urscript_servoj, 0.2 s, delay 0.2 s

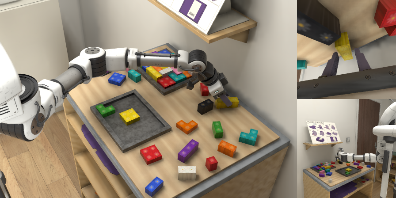R joints -37 84 87 76 -76 -56 -13, 967 -72 49, 52 -27 -81, 47 88 0, 41. Torso joints 641. Base. Camera 148 -792 953, 41 64 -65, 84 -54 0
servoj([-0.6414, 1.4650, 1.5180, 1.3190, -1.3230, -0.9794, -0.2271])
rq_move(160)
set_torso([0.641])
set_base([0.000, 0.000, 0.0000])

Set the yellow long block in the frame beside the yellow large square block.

servoj([-0.6456, 1.4617, 1.5179, 1.3245, -1.3182, -0.9722, -0.2296])
rq_move(213)
set_base([0.000, 0.000, 0.0002])
